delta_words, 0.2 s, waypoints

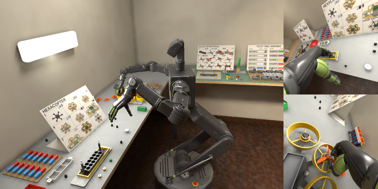R -246 728 1711, 3 100 3, -58 5 -81, 7, tips 17 31 106, 18 63 108, 6 43 74, -10 40 66, -21 39 59. L -166 581 1050, 0 100 1, 96 -1 28, 96, tips 15 12 123, 21 -106 124, 4 -106 125, -13 -107 122, -28 -104 102. Base. Camera 1590, -3 39 92, 100 8 0

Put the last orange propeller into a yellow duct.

R left 1 up 5 away 1 tipnear 1 open 3t500498501i500502500m499500500r500500500l500500500 L right 0 tipaway 0 B499501500
